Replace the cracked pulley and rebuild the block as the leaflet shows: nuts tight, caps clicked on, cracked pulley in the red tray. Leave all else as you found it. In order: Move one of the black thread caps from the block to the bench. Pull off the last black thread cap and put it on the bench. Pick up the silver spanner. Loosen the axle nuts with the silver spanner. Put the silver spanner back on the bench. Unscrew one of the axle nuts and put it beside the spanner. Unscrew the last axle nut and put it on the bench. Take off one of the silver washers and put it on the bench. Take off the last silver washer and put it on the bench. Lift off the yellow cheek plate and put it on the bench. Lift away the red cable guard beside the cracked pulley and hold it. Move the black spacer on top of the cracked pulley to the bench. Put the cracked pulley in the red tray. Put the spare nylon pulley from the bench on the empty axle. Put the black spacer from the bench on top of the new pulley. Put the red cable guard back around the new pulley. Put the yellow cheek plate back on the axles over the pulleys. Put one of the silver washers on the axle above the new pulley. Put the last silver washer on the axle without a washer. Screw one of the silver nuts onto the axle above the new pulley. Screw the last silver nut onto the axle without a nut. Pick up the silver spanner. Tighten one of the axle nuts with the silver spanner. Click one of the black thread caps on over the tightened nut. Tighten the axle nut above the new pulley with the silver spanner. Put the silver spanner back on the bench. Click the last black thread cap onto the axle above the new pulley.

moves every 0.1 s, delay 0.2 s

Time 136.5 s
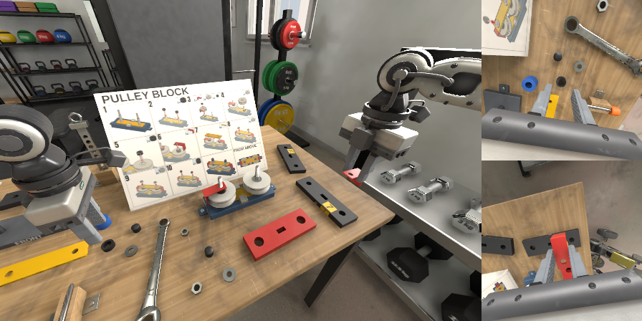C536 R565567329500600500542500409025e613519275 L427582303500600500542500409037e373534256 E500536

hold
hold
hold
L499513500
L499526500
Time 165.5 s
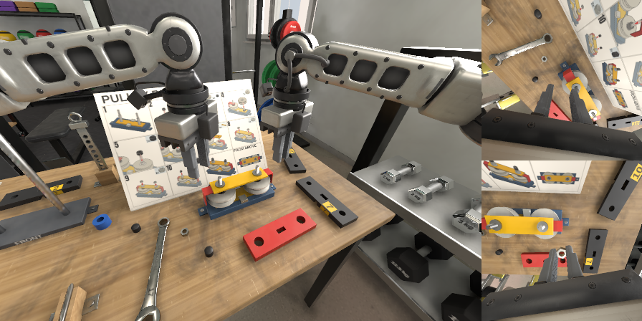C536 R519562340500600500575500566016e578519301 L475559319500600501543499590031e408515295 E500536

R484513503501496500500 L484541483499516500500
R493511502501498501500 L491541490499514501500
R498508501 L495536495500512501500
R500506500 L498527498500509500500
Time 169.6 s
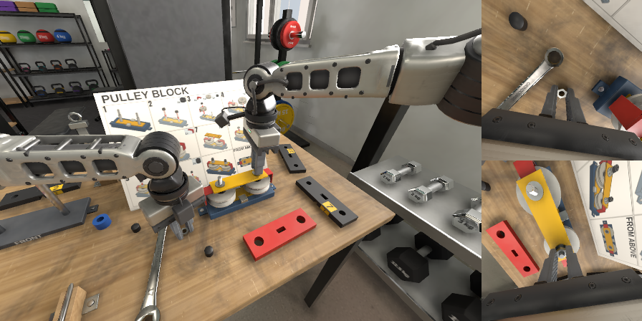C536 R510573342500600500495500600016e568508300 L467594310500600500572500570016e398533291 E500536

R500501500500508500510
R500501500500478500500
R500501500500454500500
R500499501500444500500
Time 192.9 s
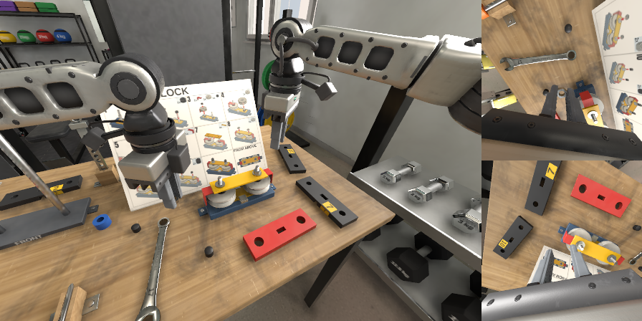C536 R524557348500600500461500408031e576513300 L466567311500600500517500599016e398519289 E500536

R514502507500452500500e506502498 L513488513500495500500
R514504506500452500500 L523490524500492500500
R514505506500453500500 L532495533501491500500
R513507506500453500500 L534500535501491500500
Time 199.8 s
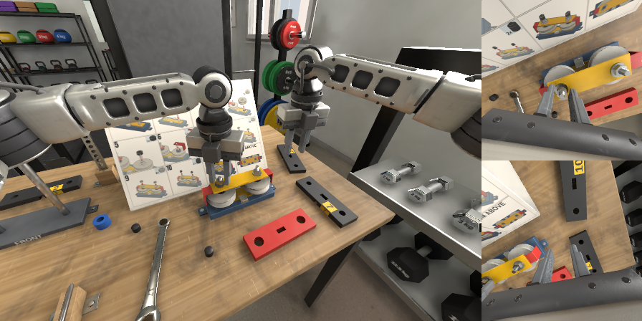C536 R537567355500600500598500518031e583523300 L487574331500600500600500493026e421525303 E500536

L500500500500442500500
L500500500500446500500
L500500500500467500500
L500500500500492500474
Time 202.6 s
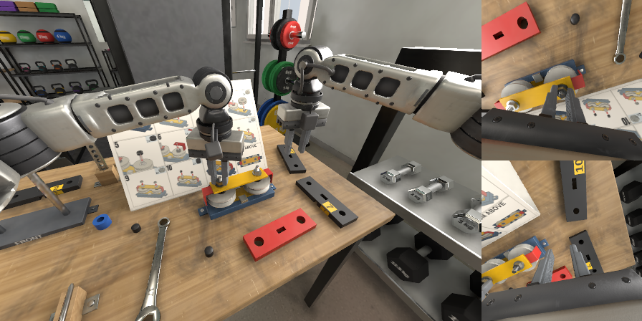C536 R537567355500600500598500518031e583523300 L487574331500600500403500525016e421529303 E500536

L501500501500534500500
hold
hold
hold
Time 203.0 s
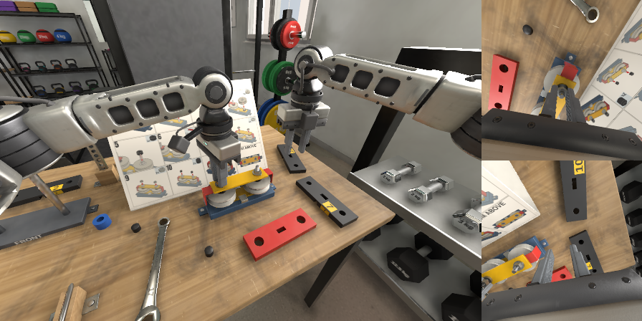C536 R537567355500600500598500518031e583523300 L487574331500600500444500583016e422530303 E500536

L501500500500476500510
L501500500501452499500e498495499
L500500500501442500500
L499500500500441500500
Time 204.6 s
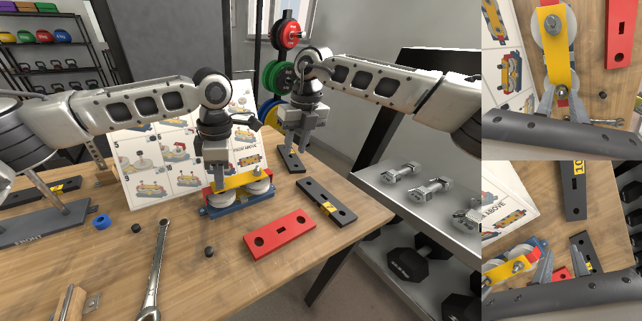C536 R537567355500600500598500518031e583523300 L487574331500600500518500402026e421527303 E500536

L500500500500442500500
L500500500500442500500
L500500500500442500500
L500500500500442500500e499495499
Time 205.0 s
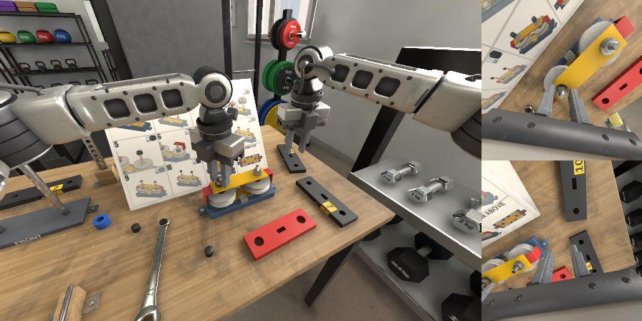C536 R537567355500600500598500518031e583522300 L487574331500600500587500451026e421525303 E500536

L500500500500442500500
L500500500500442500500
L500500500500442500500
L500500500501446500500e500494499
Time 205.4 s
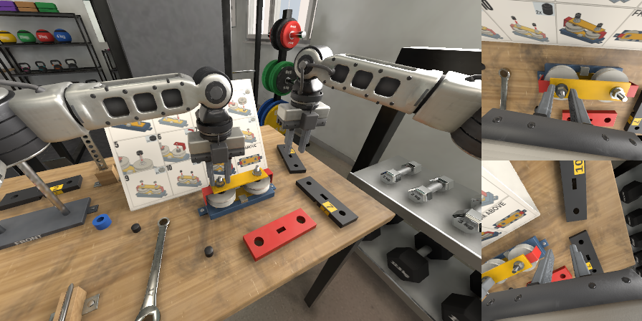C536 R537567355500600500598500518031e583522300 L487574331500600500593500536026e421524303 E500536

L500500500501467500500
L500500500500492500474
L500500500500522500500
L500500500500546500500
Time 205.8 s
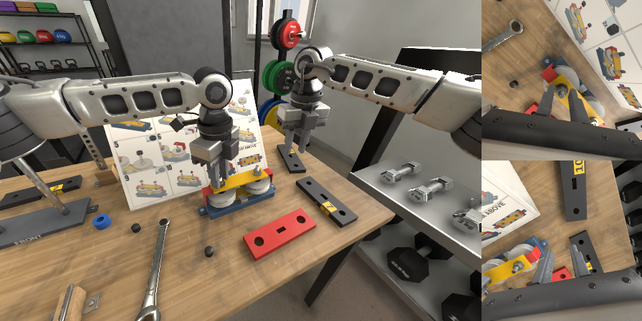C536 R537567355500600500598500518031e583523300 L487574331500600500547500588026e421522302 E500536

L500500500500557500500
L500500500500558500500e499502500
L500500500500558500500
L500500500500558500500
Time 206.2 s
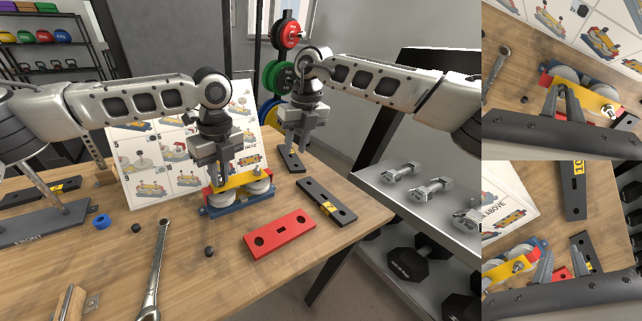C536 R537567355500600500598500518031e583522300 L487574331500600500586500551017e421524303 E500536

L500500500499558500500
L500500500500559501500e502502501
L500500500500559500500
L500500500500558500500
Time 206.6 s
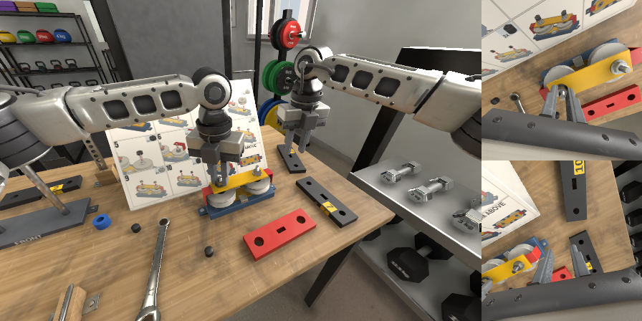C536 R537567355500600500598500518031e583523300 L487574331500600500594500466016e421526303 E500536

L500500500500558500500e500500500
L500500500500558500500
L500500500500558500500
L500500500500558500500
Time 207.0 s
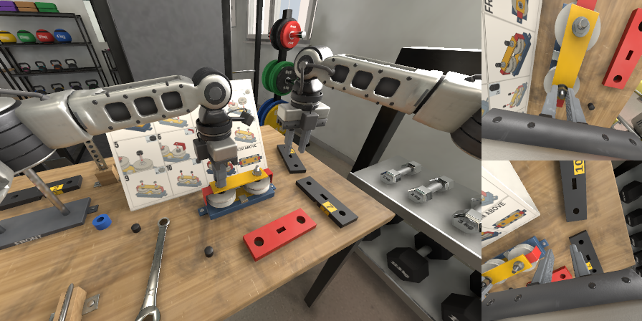C536 R537567355500600500598500518031e583523300 L487574331500600500534500406016e421527303 E500536

L500500500500558500500e500501500
L500500500500558500500
L500500500500558500500
L500500500501558500500
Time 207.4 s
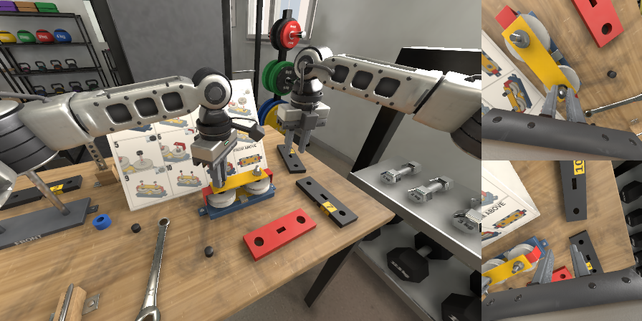C536 R537567355500600500598500518031e583523300 L487574331500600500450500414016e421528303 E500536

L500500500501558500500e500499500
L500500500500558500500
L500500500500558500500
L500500500500558500500
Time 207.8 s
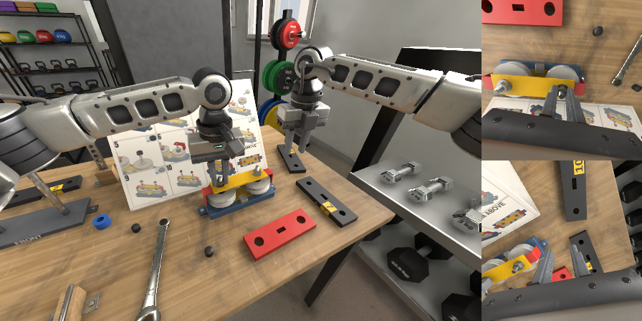C536 R537567355500600500598500518031e583523300 L487574331500600500400500494016e421529303 E500536

L500500500500558500500e500500500
L500500500500554500500
L500500500500534500500
L500500500500508500510
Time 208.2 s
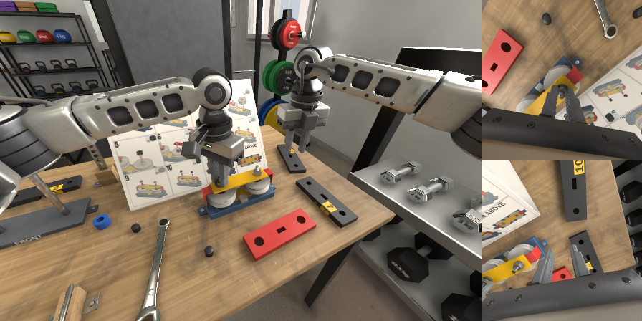C536 R537567355500600500598500518031e583523300 L487574331500600500424500565016e421530303 E500536

L501500500500478500500
L501500500500454500500
L500500500500444500500e501495500
L499500500500442500500
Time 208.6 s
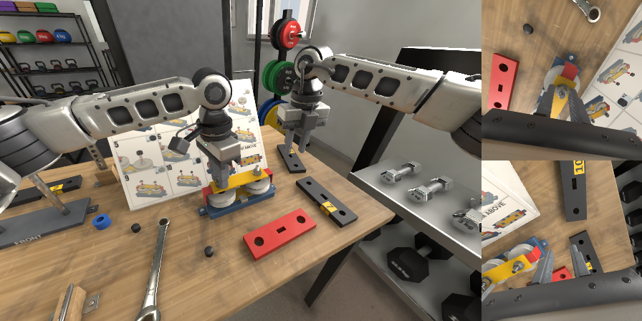C536 R537567355500600500598500518031e583522300 L487574331500600500435500576026e421530303 E500536

L499499501500442500500
L500500500500442500500
L501500500500442500500
L500500500500442500500e500497500
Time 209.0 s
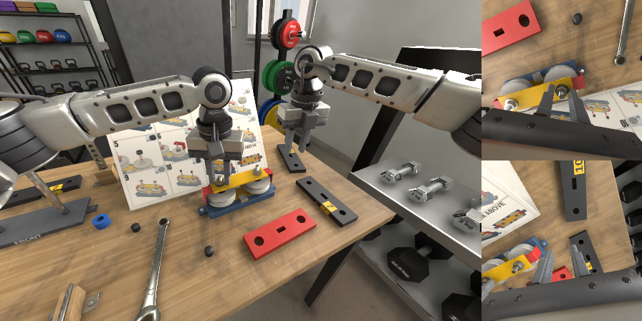C536 R537567355500600500598500518031e583522300 L487574331500600500401500489026e421529303 E500536

L500500500500442500500
L500500500500442500500
L500501500500442500500e499496499
L500500500500442500500
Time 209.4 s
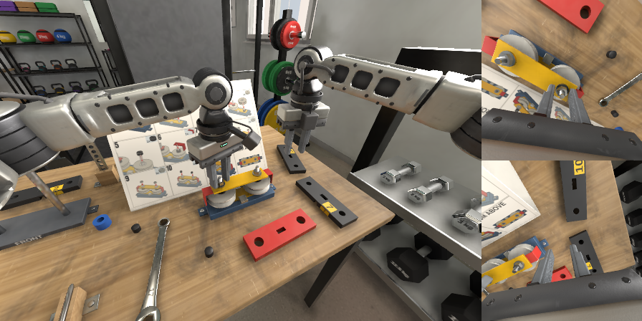C536 R537567355500600500598500518031e583523300 L487574331500600500445500417026e421529303 E500536

L500499500500443500500
L500500500500443500500
L500500500500442500500e498497499
L500500500500442500500
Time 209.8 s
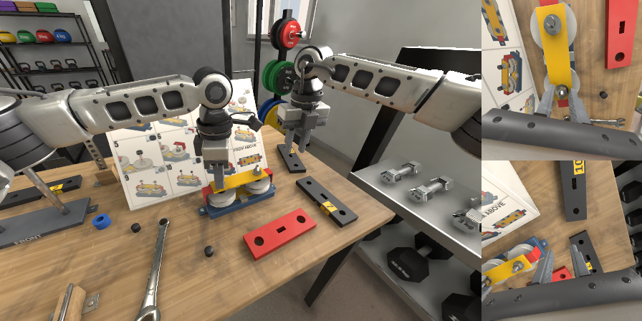C536 R537567355500600500598500518031e583522300 L487574331500600500517500402026e421527303 E500536

L500500500500442500500
L500501500500442500500e499496499
L500500500500442500500
L500499500500442500500
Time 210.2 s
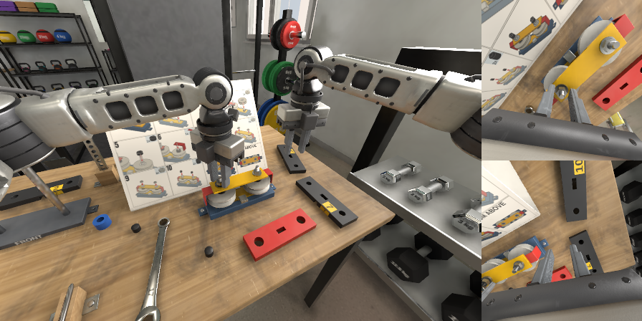C536 R537567355500600500598500518031e583523300 L487574331500600500587500450026e421526303 E500536

L500500500500442500500e499495499
L500500500500442500500
L500500500501442500500
L500500500501446500500
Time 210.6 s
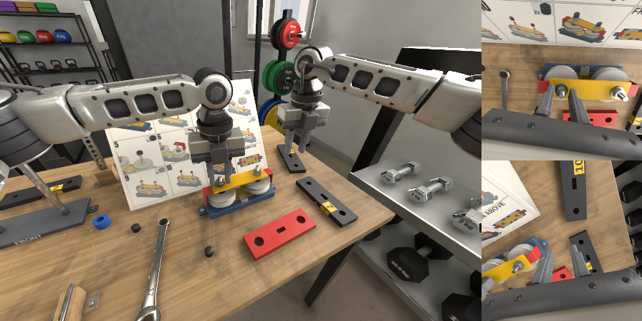C536 R537567355500600500598500518031e583522300 L487574331500600500594500534026e421524303 E500536

L500500500500467500500
L500500500500488499500
hold
L500500500500500500500
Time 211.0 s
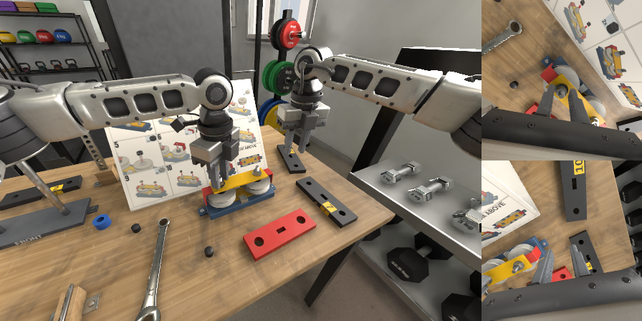C536 R537567355500600500598500518031e583523300 L487574331500600500548500588026e421524303 E500536

L500500500500505500474
L500500500500525500500e501498500
L500500500500546500500
L500500500500556501500
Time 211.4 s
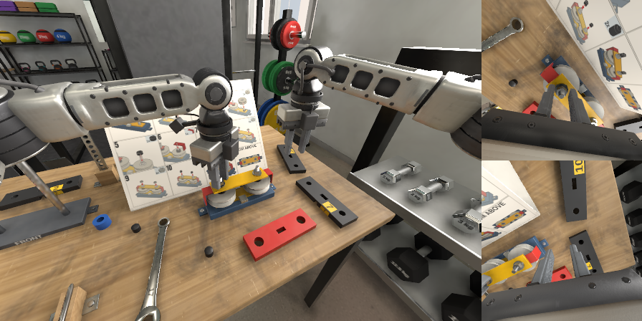C536 R537567355500600500598500518031e583523300 L487574331500600500548500587022e421524302 E500536

L500500500500558500500
L500500500500558500500e499502500
L500500500500558500500
L500500500500558500500
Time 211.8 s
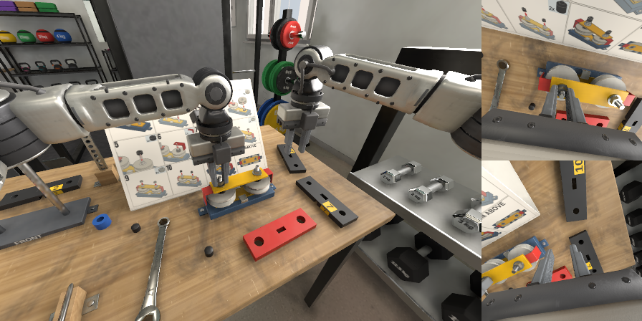C536 R537567355500600500598500518031e583522300 L487574331500600500596500529017e421525303 E500536

L500500500500558500500
L500500500500558500500e500501500
L500500500500558500500
L500500500500558500500
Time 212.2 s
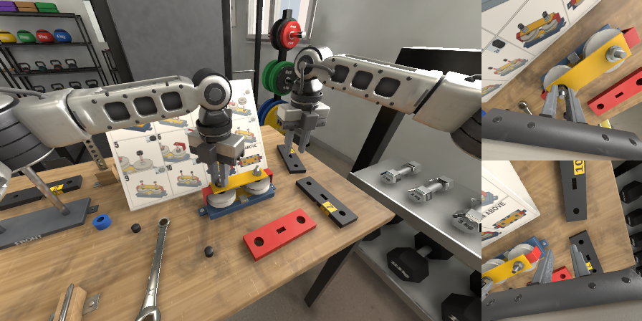C536 R537567355500600500598500518031e583523300 L487574331500600500577500437016e421527303 E500536

L500500500500558500500
L500500500500558500500e500500500
L500500500500558500500
L500500500500557500500
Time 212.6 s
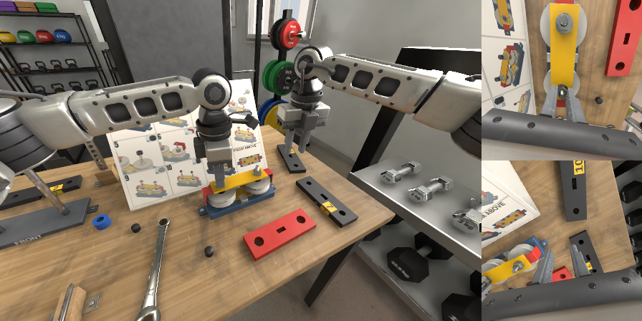C536 R537567355500600500598500518031e583523300 L487574331500600500512500401016e421528303 E500536

L500500500501557500500
L500500500501558500500e500499500
L500500500500558500500
L500500500500558500500
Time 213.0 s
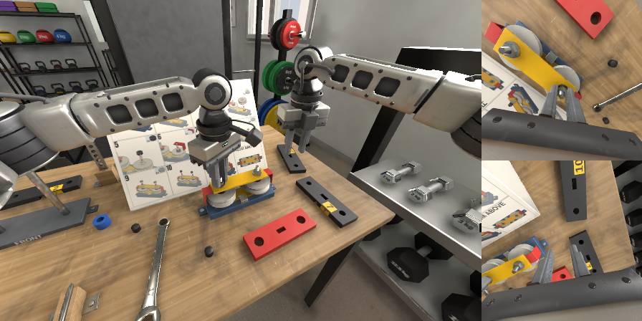C536 R537567355500600500598500518031e583523300 L487574331500600500432500427016e421529303 E500536

L500500500500558500500
L500500500500558500500
L500500500500558500500e500500500
L500500500500558500500
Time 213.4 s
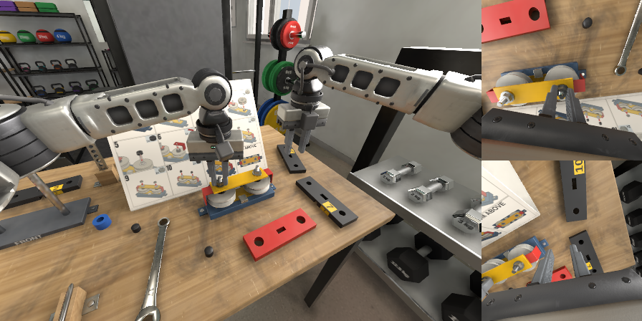C536 R537567355500600500598500518031e583523300 L487575331500600500400500505016e421530303 E500536

L500500500500554500500
L500500500500534500500
L500500500500508500510
L500500500500478500500e501495500
